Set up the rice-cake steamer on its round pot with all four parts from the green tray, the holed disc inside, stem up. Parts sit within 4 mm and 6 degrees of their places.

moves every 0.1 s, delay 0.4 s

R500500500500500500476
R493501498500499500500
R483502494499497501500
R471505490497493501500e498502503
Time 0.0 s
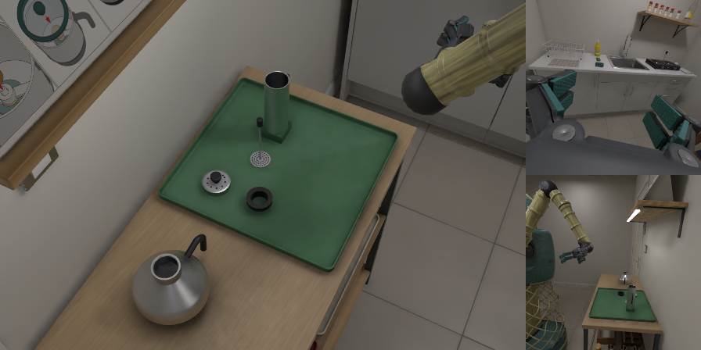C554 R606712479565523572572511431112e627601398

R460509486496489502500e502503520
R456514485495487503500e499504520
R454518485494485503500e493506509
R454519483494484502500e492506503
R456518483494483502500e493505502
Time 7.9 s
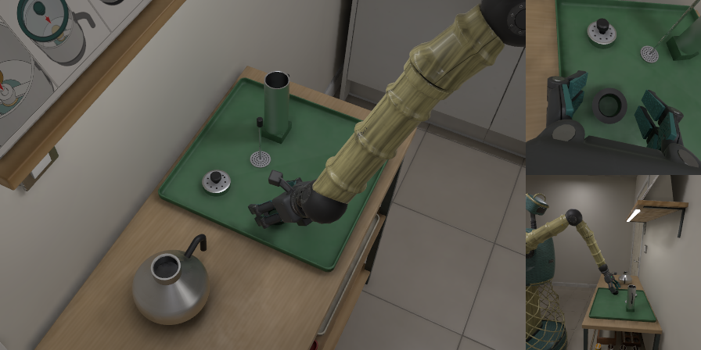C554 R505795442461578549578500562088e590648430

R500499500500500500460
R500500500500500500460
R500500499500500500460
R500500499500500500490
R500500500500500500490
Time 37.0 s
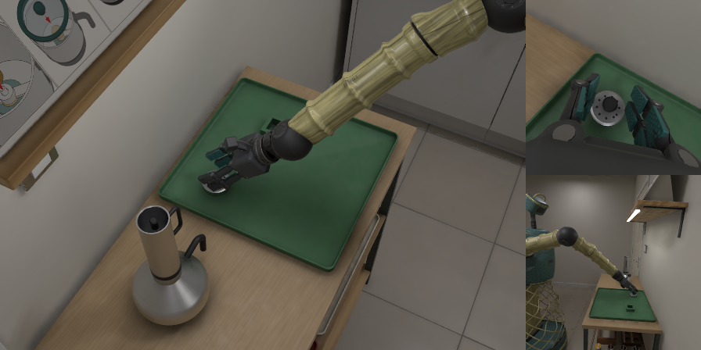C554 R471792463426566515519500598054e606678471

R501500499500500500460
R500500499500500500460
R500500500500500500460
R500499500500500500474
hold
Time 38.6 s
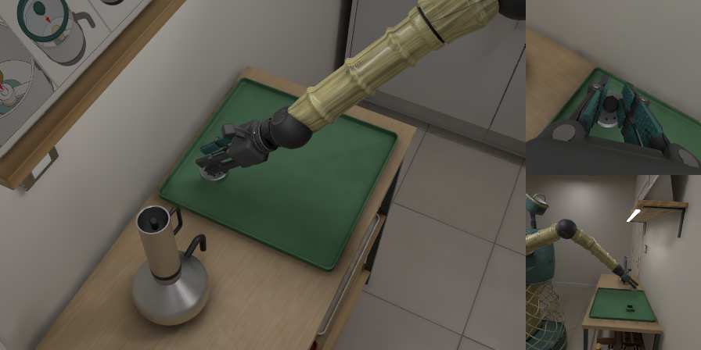C554 R470777461426565515520500598024e607668467

R493456474500501500500e496458451
R492457471500501500500e495461447
R492459469500502500500e495464445
R492462467e497471449
R491463464e500480464
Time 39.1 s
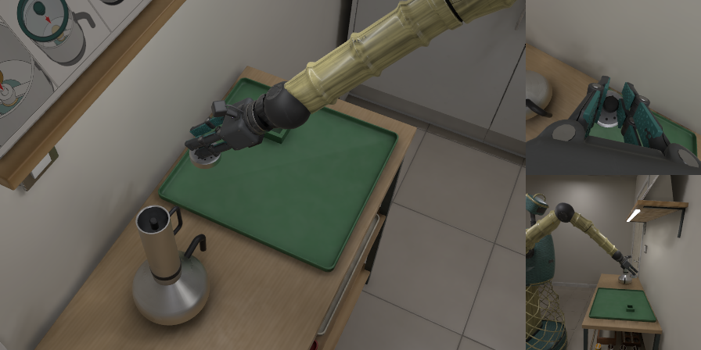C554 R467750451426565516522500598024e607643450

R490466463500502500500e502487479
R489468462500502500500
R489471460500501500500
R489473457
R488475455500501500500
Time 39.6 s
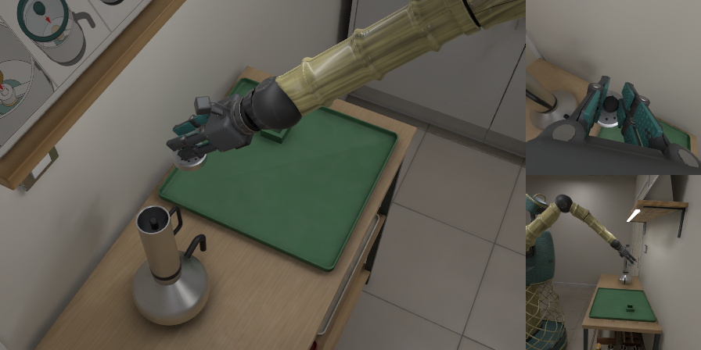C554 R462728433426565519525500597024e605626424

R488479455
R488486457e491501478
R489494461e490503479
R491503471500501501500e490504480
R495508481e492504484
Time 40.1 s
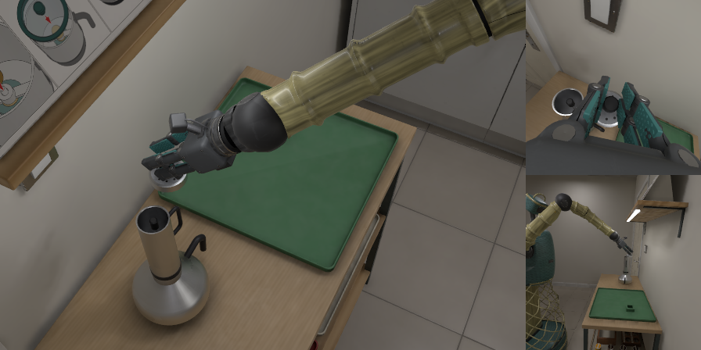C554 R455713410427565520527500596024e605622414

R497508491e495503490
R499506497e497502495
Re499501499
R501501500
hold
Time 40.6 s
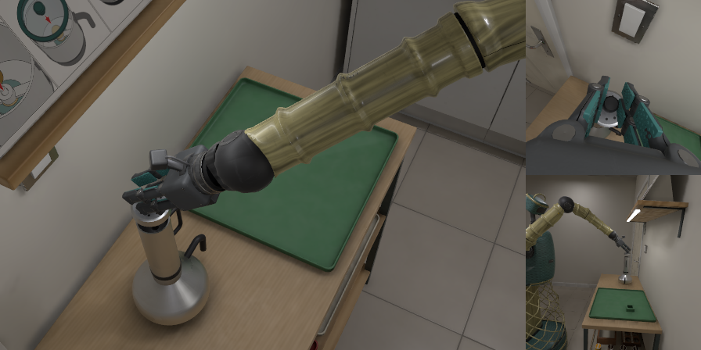C554 R451713393427565521528500596024e600624403

hold
R500500500
hold
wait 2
R500504500
R499509500500500499500
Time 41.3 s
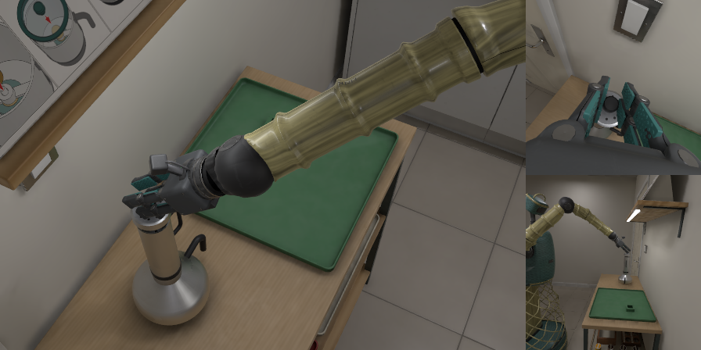C554 R450714393427565521528500596024e599624402

R499510500
R500507500
R501505499
R501505499
R500506500e498502501
R500506500e498504506
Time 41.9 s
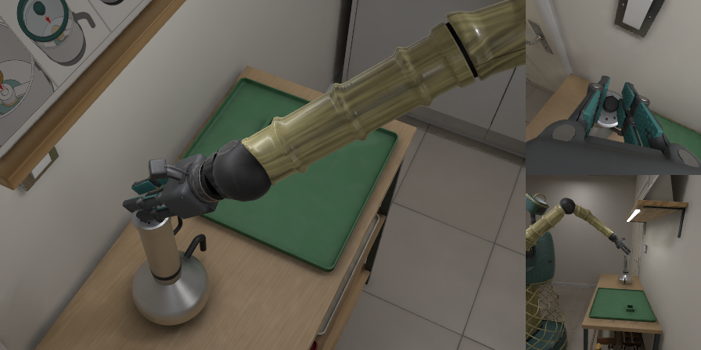C554 R450718393428566521528500596024e598626402

R500505501e498505509
R500505500e498505509
Re498502505
hold
hold
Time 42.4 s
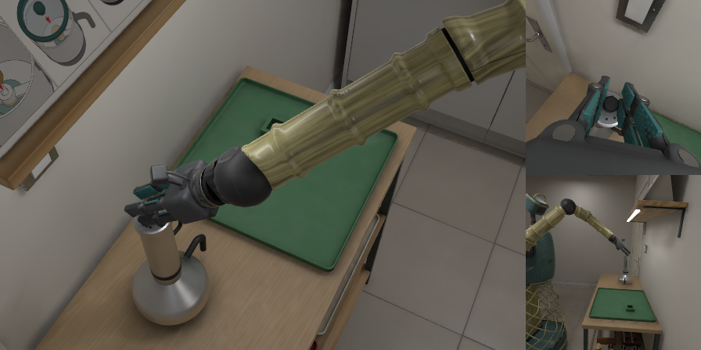C554 R450721393428566521528500596024e597627402

hold
R500500500500500500520
hold
hold
hold
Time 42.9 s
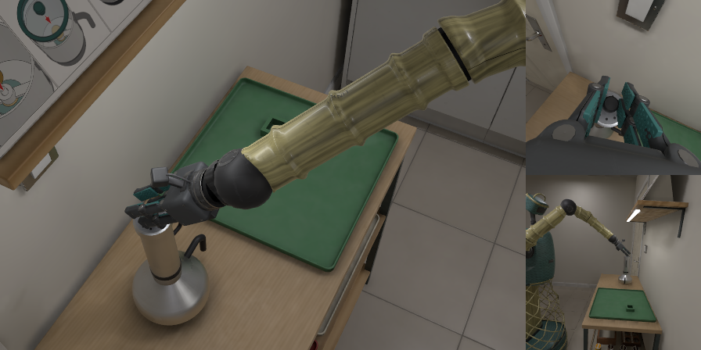C554 R450722393428565521528500596024e596628404

R503495500
R507487498
R518482495500500500540
R531482491500500499540e524477501
R541485488499500497540e529474503
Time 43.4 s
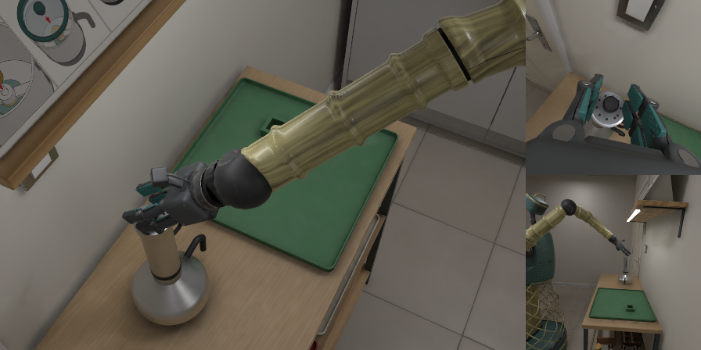C554 R450722393428566521528500596044e596628404

R546490487499500495540e531474502
R545494487499500495526e529476502
R541497488499500496500e525481503
R532499491499500497500e520486503
R523501493499500497500e513491501
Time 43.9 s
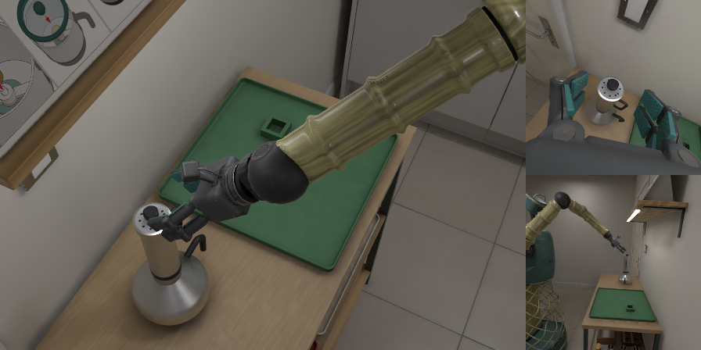C554 R466713389429567521528500596090e606618404

R513501496e507495501
R505501498
hold
hold
hold
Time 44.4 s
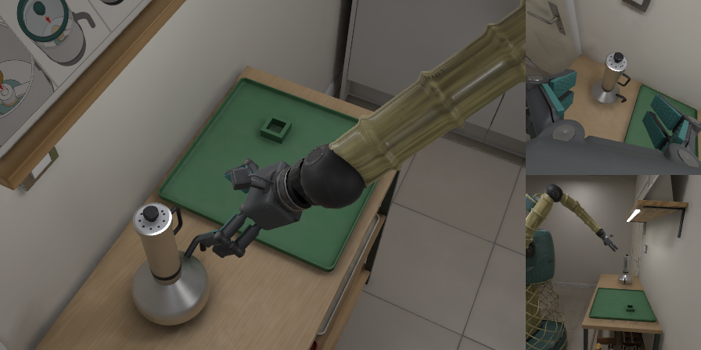C554 R484712384433571520528500596111e620607403

hold
hold
hold
hold
hold
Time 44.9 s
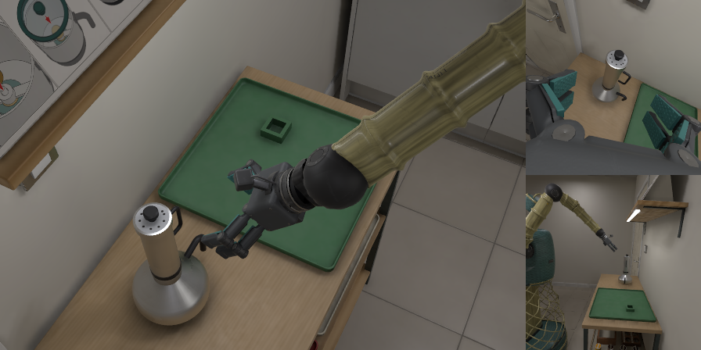C554 R484712383433572520528500596111e620607403

hold
hold
hold
hold
hold
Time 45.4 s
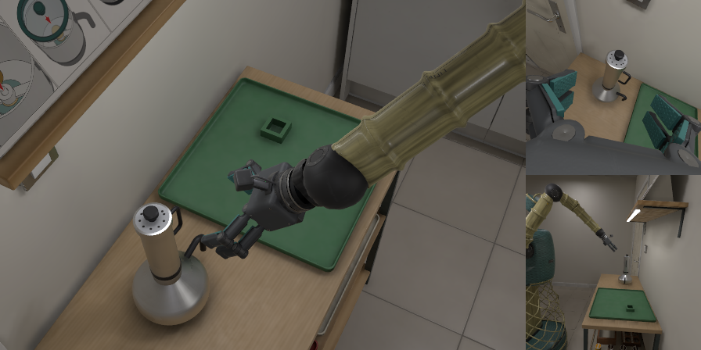C554 R484712383433572520528500596111e620607403

done
